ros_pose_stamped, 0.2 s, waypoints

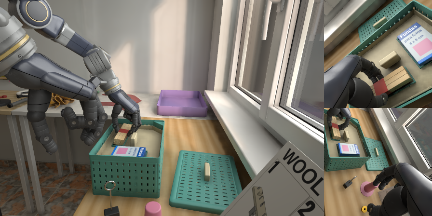R 402 -220 253, 0 0 -100, 71 71 0, 38, tips 15 20 124, 24 73 126, 7 73 125, -10 40 66, -22 39 60. L 401 131 113, -15 0 -99, -99 -1 15, 25, tips 15 -25 124, 24 -65 125, 6 -66 125, -10 -43 56, -22 -41 51. Base. Camera 560 -504 403, -5 95 -30, 100 6 2
right_pose: {position: {x: 0.4019, y: -0.2196, z: 0.2527}, orientation: {x: -0.384, y: -0.923, z: 0.001, w: 0.002}}
right_gripper: {position: 0.0377}
right_thumb: {thumb_x: 0.0151, thumb_y: 0.0203, thumb_z: 0.1245}
right_index: {index_x: 0.0240, index_y: 0.0732, index_z: 0.1257}
right_middle: {middle_x: 0.0065, middle_y: 0.0729, middle_z: 0.1253}
right_ring: {ring_x: -0.0102, ring_y: 0.0401, ring_z: 0.0657}
right_little: {little_x: -0.0216, little_y: 0.0388, little_z: 0.0597}
left_pose: {position: {x: 0.4005, y: 0.1309, z: 0.1132}, orientation: {x: 0.709, y: -0.701, z: -0.053, w: 0.055}}
left_gripper: {position: 0.0254}
left_thumb: {thumb_x: 0.0154, thumb_y: -0.0251, thumb_z: 0.1241}
left_index: {index_x: 0.0236, index_y: -0.0654, index_z: 0.1251}
left_middle: {middle_x: 0.0062, middle_y: -0.0657, middle_z: 0.1249}
left_ring: {ring_x: -0.0098, ring_y: -0.0426, ring_z: 0.0559}
left_little: {little_x: -0.0220, little_y: -0.0414, little_z: 0.0510}
base: {forward: 0.0000, left: 0.0000, turn_left: 0.000}

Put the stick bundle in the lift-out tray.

right_pose: {position: {x: 0.4019, y: -0.2197, z: 0.2526}, orientation: {x: -0.384, y: -0.923, z: 0.001, w: 0.002}}
right_gripper: {position: 0.0378}
right_thumb: {thumb_x: 0.0153, thumb_y: 0.0204, thumb_z: 0.1245}
right_middle: {middle_x: 0.0065, middle_y: 0.0728, middle_z: 0.1252}
right_ring: {ring_x: -0.0103, ring_y: 0.0398, ring_z: 0.0658}
right_little: {little_x: -0.0212, little_y: 0.0389, little_z: 0.0595}
left_pose: {position: {x: 0.4005, y: 0.1322, z: 0.1100}, orientation: {x: 0.709, y: -0.701, z: -0.054, w: 0.055}}
left_gripper: {position: 0.0109}
left_thumb: {thumb_x: 0.0162, thumb_y: -0.0383, thumb_z: 0.1208}
left_index: {index_x: 0.0226, index_y: -0.0584, index_z: 0.1232}
left_middle: {middle_x: 0.0060, middle_y: -0.0607, middle_z: 0.1234}
left_ring: {ring_x: -0.0099, ring_y: -0.0420, ring_z: 0.0564}
left_little: {little_x: -0.0214, little_y: -0.0406, little_z: 0.0517}
base: {forward: 0.0000, left: 0.0001, turn_left: 0.000}
